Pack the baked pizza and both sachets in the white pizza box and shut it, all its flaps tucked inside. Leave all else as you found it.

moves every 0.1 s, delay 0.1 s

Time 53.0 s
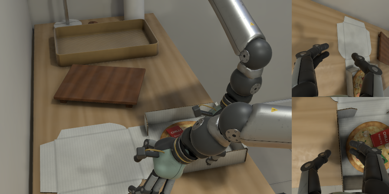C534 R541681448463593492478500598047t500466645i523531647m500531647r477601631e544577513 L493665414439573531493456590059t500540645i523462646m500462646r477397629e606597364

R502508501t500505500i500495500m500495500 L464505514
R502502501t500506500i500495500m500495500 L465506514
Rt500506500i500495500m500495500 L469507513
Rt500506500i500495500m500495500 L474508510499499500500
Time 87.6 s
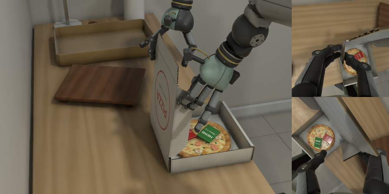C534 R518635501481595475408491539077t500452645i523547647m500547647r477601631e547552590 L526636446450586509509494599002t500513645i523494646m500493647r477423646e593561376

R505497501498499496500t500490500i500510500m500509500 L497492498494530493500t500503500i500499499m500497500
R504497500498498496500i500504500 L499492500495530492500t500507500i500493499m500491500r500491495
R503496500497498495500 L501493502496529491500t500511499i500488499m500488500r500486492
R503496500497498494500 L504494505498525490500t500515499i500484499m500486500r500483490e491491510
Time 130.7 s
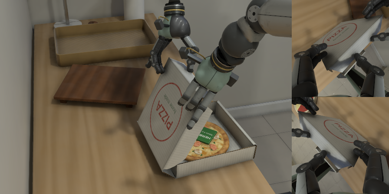C534 R521638490500586449414526543070t500455644i523543647m500543647r477602629e554561596 L531637456470586541545475586070t500545644i523458646m500457646r477400631e605557374

R499505496504507504500t500502501 L497506501495492501500t500499501
R500504496503508504500 L497504502495492501500
hold
R501501500501502501500 Lt500499500
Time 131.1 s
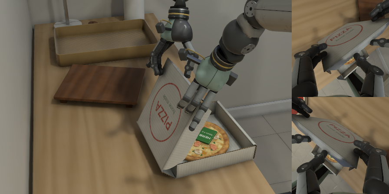C534 R520640489490588453417519553069t500456645i523543647m500543647r477602629e552560593 L530640457465588532535481592070t500545645i523458646m500457646r477400631e602555378

hold
L500500500
R501501500500501500500 L500500500499499500500
R501502499500505502500t500500501 L500501501498494502500
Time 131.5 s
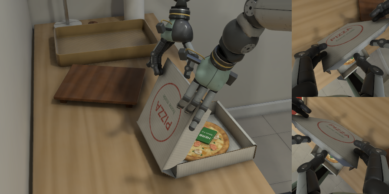C534 R520640489489588454418518554069t500456645i523543647m500543647r477602629e552560592 L530640457465588532535481592070t500545645i523458646m500457646r477400631e601555378

R501502499501509503500 L499502501497490503500
R500503499501510503500 L499502501497490503500
R500503499501509503500 L498503501497491502500
R499504499501509503500 L498503501498491502500
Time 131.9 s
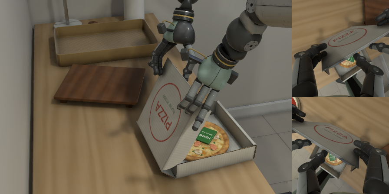C534 R519641489480588456424514563070t500456646i523543647m500543647r477602629e552560591 L529641457458588524524486596070t500544645i523458646m500457646r477400631e599554381

R499504498500509502500t500500499 L497503500499491502500
R499503498499508501500 L498503500500492501500m500500501
R500502499499507500500 L499502500500493501500e494497508
Rt500499499 L499501500
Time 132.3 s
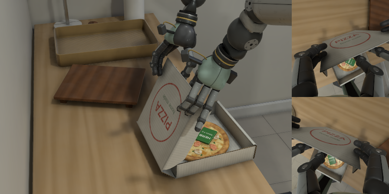C534 R518642488473587459431512572070t500456645i523543647m500543647r477602629e551560589 L528642457454587518513487598070t500544645i523458646m500457647r477400631e596553384

Rt500499500
R501501500500501500500m500499500 Lm500501500
hold
hold
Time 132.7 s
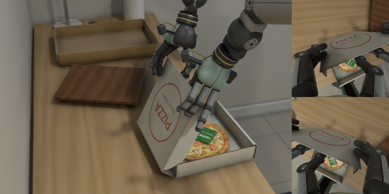C534 R518642488471587460433512573070t500455645i523543647m500543647r477602629e551560588 L528642457453587517511487599070t500544645i523458646m500456647r477400631e596552385

R503499502500494498500 L503499500500505498500
R505498504500488497500 L505498500501511497500m500501499
R505495505500484495500e504498508 L506495499502516496500
R506493505500482494500 L507493498503518496500m500502499
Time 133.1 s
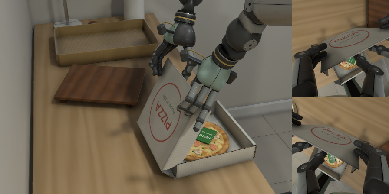C534 R519641489479588457425514565071t500455645i523543647m500544647r477602629e551560590 L529641457458588522522486597072t500545645i523458646m500456647r477400631e597553383

R505491505498485494500m500498500 L507490499505515497500t500499499
R504489503496489495500 L506490499507510498500
R504488503495492495500 L505489500507508499500m500499500
R504489503495494495500t500501500 L505489500507506499500t500499500
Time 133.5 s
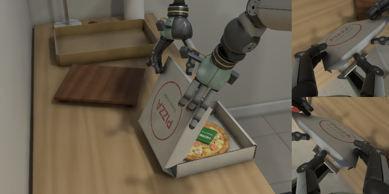C534 R521637490495587451415522547071t500455645i523543647m500543647r477602629e553560594 L531637456467587537540478589069t500545644i523458646m500458646r477400631e603555377

R503490503494496494500 L504490500509504499500
R503491502493498494500m500501500 L504491500510502500500
R502492502491501494500m500501500 L503492499510499501500t500500501
R502493501490503495500 L502493500510497502500
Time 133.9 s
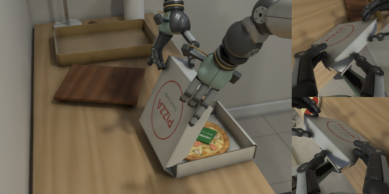C534 R522633491505582443415533540070t500455645i523543647m500542647r477602629e555562598 L533633457470582549545466583069t500544645i523458646m500457646r477400631e609558372

R502495501494503497500 L502495501507498501500
R501498501498501499500
hold
hold
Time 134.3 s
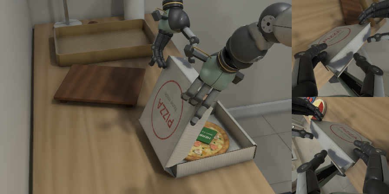C534 R522632491506577437417540540070t500455645i523543647m500543647r477602629e557565603 L533632457468577555543460581070t500544645i523458646m500457646r477400631e613562368

hold
hold
hold
Le498513497
Le496523496
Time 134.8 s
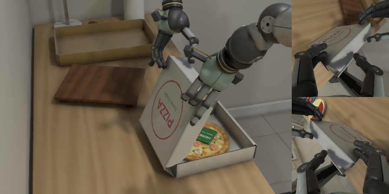C534 R522632491506577437417540540070t500455645i523543647m500543647r477602629e557565603 L533632457468577555543460581070t500544645i523458646m500457646r477400631e613562368

Le496525496
L501500500e496524497
Le496523498
Le495523500
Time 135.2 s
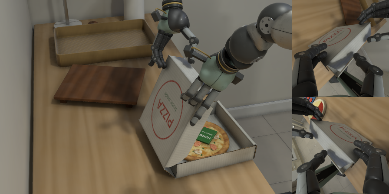C534 R522632491506577437417540540070t500455645i523543647m500543647r477602629e557565603 L533632457468577555543460581070t500544645i523458646m500457646r477400631e612572366

Le495523500
Le495522501
R501500501502499501500 L501499499498501500500e492519503
R499500508511492504500 L504500493489508497500e482495511
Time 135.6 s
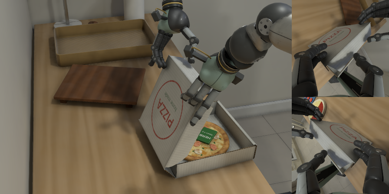C534 R522632491506577437417540540070t500455645i523543647m500543647r477602629e557566603 L533632457468577555543460581070t500544645i523458646m500457646r477400631e610581366

R496500515520484507500 L507501486480516493500e471470520
R496500516518483505500 L507500484483517493500e476469519
R498500514510486502500 L507499487491514495500e488484510
R503501511504491499500 L510500493497509497500e496495504
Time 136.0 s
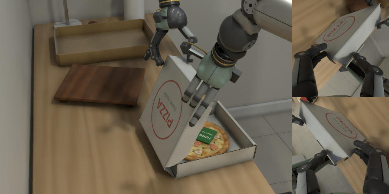C534 R521633496510589456409526531070t500455645i523543647m500543647r477602629e554556593 L535633451482589542555474579070t500544645i523458646m500457646r477400631e602575372

R508502507501496498500 L511502499500504498500
R509502505500498498500 L510502501502502498500
R508503504498501497500 L509503502504500499500
R506502500493510495500 L505502504508490501500
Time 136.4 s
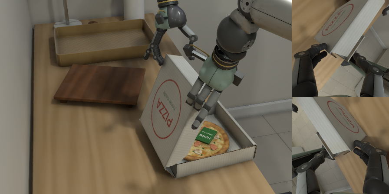C534 R523634500516590460407527524070t500455645i523543647m500543647r477602629e554555592 L539634450490590542561472574070t500544645i523458646m500457646r477400631e603574372

R506501496488519494500 L502502506513481502500
R506500496486522494500 L501500507515478503500
R506500496487520495500 L502500507513479504500
R507501498492512497500m500499500 L505501506508487503500m500501501
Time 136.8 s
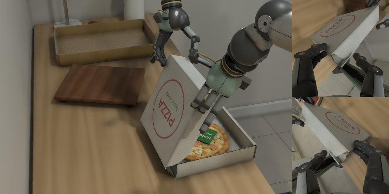C534 R525634499512582443417539539071t500455645i523543647m500544646r477602629e558564604 L539634452477582553544461581071t500544645i523458646m500456646r477400631e612581365

R509503501497505499500 L508503505503495502500m500503501
R512505502500501501500m500496500 L511504505500500501500
R516506503500500502500m500495500 L514506506498500501500m500506500
R518506505500500502500 L517506507498500502500
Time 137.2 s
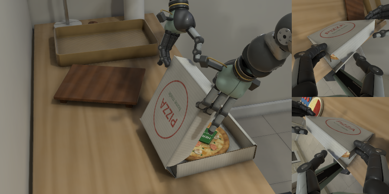C534 R528636499506578437423543546073t500455645i523543647m500546646r477602629e561568610 L542636454468577554535457583073t500544645i523458646m500453647r477400631e618585362

R519506505501500503500m500494501 L518506508498500502500m500507500
R519507504502501503500m500493501 L517507508497500501500m500507500
R518508504502501503500e503500502 L516509507496499501500m500508500
R517510504502501503500m500492500e503499503 L515510508496499501500
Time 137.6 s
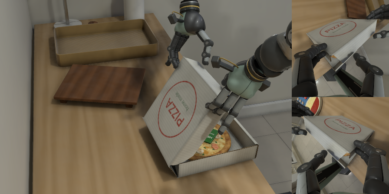C534 R535638501501579438422539548073t500455645i523543647m500546647r477602629e564570614 L549638456465579551535460585072t500544645i523458646m500454646r477400631e620585361

R517512503503501503500m500492500 L516511508496499501500m500508501
R518514503503501503500i500501500 L516513509495499500500i500499501
R519516503504501502500m500493500 L516516509495500499500
R518517503504500501500 L515516509495500499500i500499501
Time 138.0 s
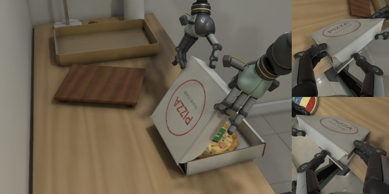C534 R541642502494581441421532552071t500455645i523543646m500544646r477602629e566569616 L555642458461581544533468589070t500544645i523458646m500456646r477400631e618585362

R518517503505500501500 L515517508495500499500e486501506
R518518503506500502500m500493501 L515518508495500499500t500500499
R517518503506499502500 L515518508494501498500m500507500
R515518503506499502500i500498501 L514518507494501498500t500500499
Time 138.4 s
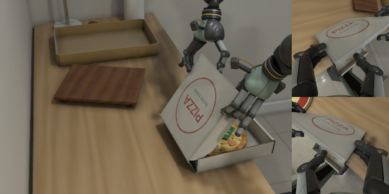C534 R546647504488584447420523555070t500455645i523545646m500543646r477602629e564569614 L560647460458583536532476592071t500545645i523455646m500456647r477400631e613585365

R514517503505499502500i500497501 L512517507494501498500i500503501e479526514
R511513502504499500500i500496501 L509513505496501498500m500507501e485534513
Ri500495501 Li500505500e495521505
R505506500501499498500i500494501
